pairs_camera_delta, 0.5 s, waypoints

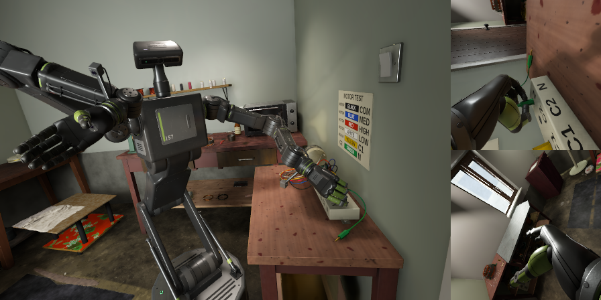R -308 -22 393, 26 36 -90, -90 43 -8, 96, tips 15 -12 123, 21 106 124, 4 106 125, -13 107 122, -28 104 102. L 389 163 695, 87 50 0, 16 -28 95, 1, tips 14 -34 107, 19 -56 108, 7 -45 63, -10 -43 56, -22 -42 51. Base. Camera 449, -13 -95 -27

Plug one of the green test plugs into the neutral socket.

R: position x=+0 y=+0 z=+0 rotation rx=+0.0 ry=+0.0 rz=-0.1 thumb thumb_x=+0 thumb_y=+0 thumb_z=+0 index index_x=+0 index_y=+0 index_z=+0 | L: position x=-1 y=-5 z=+0 rotation rx=+0.2 ry=+0.0 rz=-0.1 grip=-1 thumb thumb_x=+6 thumb_y=-21 thumb_z=-13 index index_x=+3 index_y=+18 index_z=-13 middle middle_x=+0 middle_y=+0 middle_z=+0 ring ring_x=+0 ring_y=+0 ring_z=+0 little little_x=+0 little_y=+0 little_z=+0 | base forward=+0 left=+0 turn_left=+0.0
